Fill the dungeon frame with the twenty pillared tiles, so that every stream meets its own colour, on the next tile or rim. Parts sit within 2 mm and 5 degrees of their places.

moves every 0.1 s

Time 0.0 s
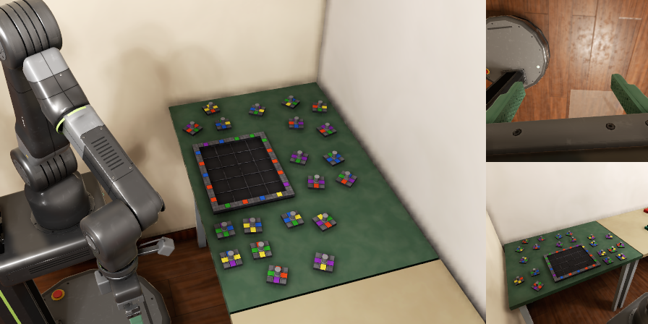C543 R446716376500600500540500409110e407602439

R500499501
B503503498
B512509493
B525518487
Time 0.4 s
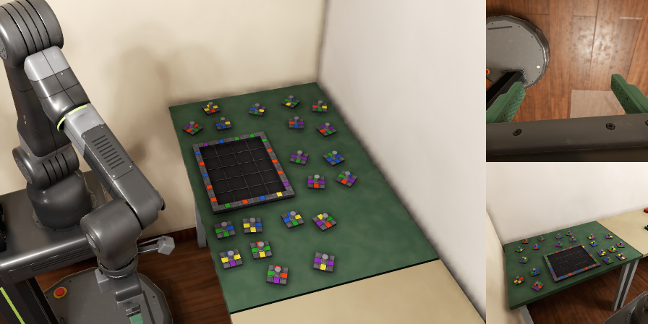C543 R447716378500600500539500408110e408602441

B536525482
B543531478
R500500501 B546533476
B546533475
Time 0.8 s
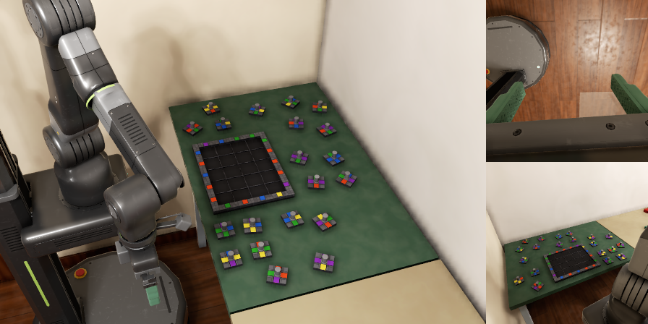C543 R453716393500600500533500406110e418602457

B543530477
B536526481
B526519486
B515511492
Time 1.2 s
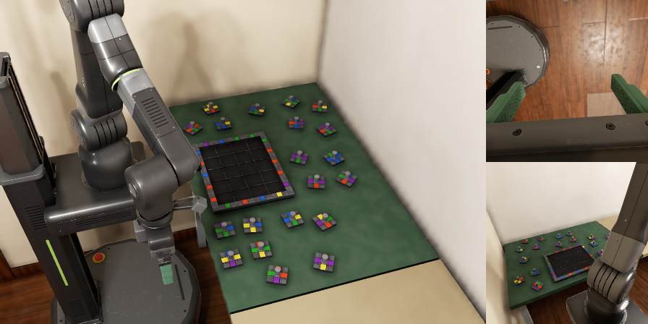C543 R459716404500600500528500404110e428602471

hold
hold
hold
hold
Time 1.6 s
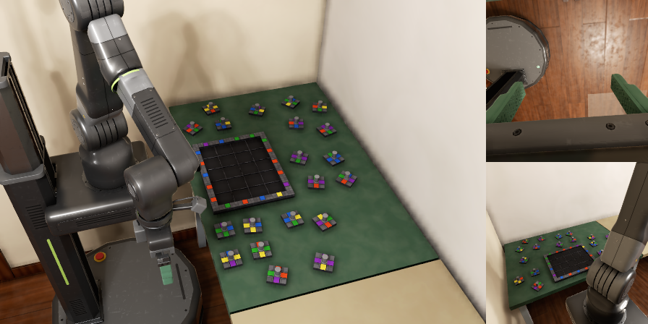C543 R459716403500600500528500404110e429602472

hold
hold
hold
hold
R500503501e500504500
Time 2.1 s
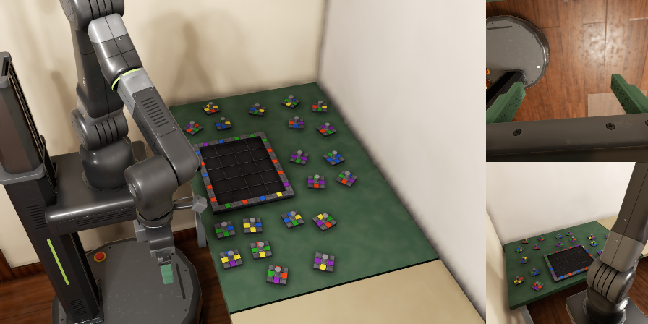C543 R459716404500600500528500404110e429602472

R500510501e500511500
R500518501e500518499
R500523501e501521498
R500526501e502522497
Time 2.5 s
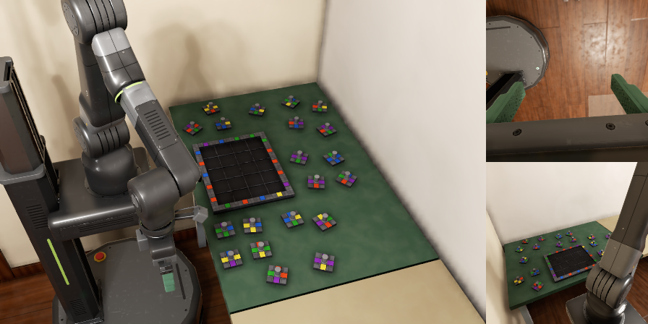C543 R459725404500600500528500404110e429609471

R500523501e501521498
R499520501e500520500
R499518501e499520500
R500518501e500520500
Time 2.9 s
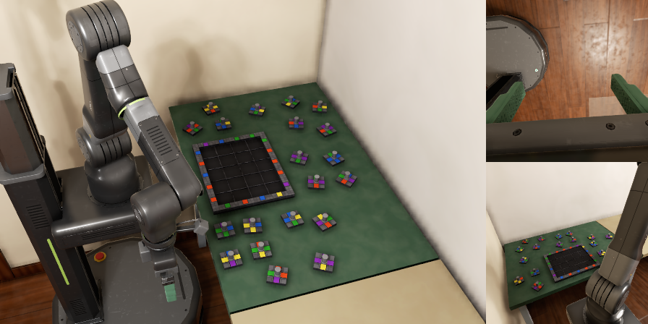C543 R459734404500600500528500404110e430618471

R500518501e500520500
R500516501e499519502
R500509501e498514503
hold
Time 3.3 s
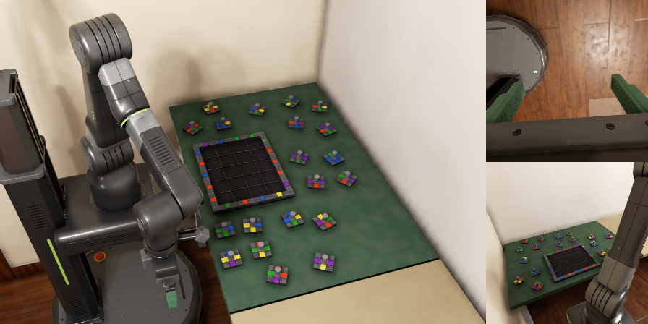C543 R459740404500600500528500404110e429626472

hold
hold
hold
R501500501500500500460
R510500504500500500460
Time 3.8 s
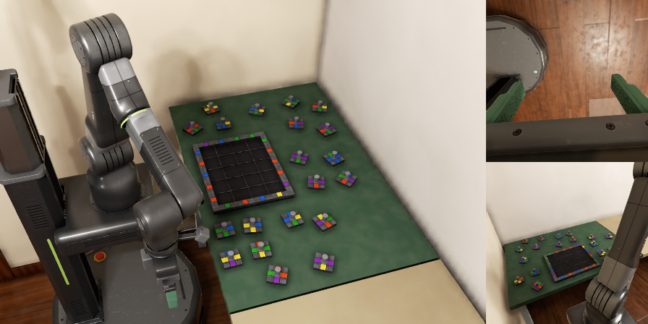C543 R459740404500600500528500404110e429626472

R521500509500500500460
R533500513500502500460
R542500516500504500460
R549501518500505500464
